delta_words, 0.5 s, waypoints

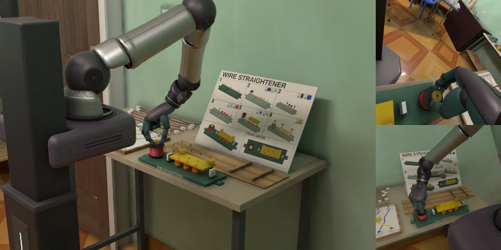R -106 564 1626, 1 100 0, -100 1 -4, 19, tips 15 29 124, 24 62 125, 6 64 125, -10 42 56, -22 42 51. Base. Camera 632, 0 30 95, 100 0 0

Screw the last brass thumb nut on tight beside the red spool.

R left 2 away 1 cw 74 close 15t502513496i499496499m500494498r500500500l500500500 B500500500
